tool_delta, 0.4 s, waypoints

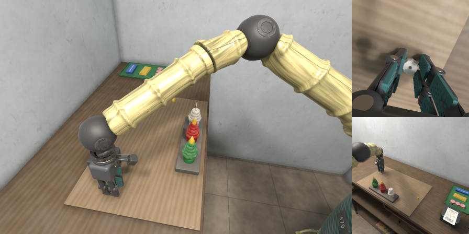R -170 564 330, 0 100 -1, -17 -1 -99, 24. Camera 607, 3 64 77, 100 -5 0

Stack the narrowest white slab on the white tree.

R574380434500500500491
